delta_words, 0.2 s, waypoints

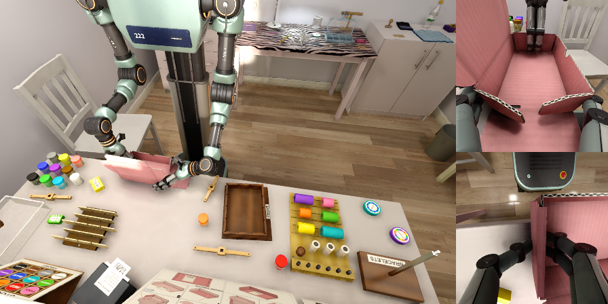R -455 794 629, 13 99 -2, 98 -13 -17, 9, tips 0 -6 142, 12 21 146, -12 20 146. L -276 793 591, -89 41 18, 20 0 98, 126, tips 0 80 143, 12 -78 144, -12 -78 145. Base. Camera 817, 1 74 67, 100 -1 0

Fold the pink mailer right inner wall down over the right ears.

R left 1 down 1 tipnear 1 tipright 6 close 9t500514492i500488496m500487496 L left 1 tipaway 0t500498500i500501501m500499500 B500500500
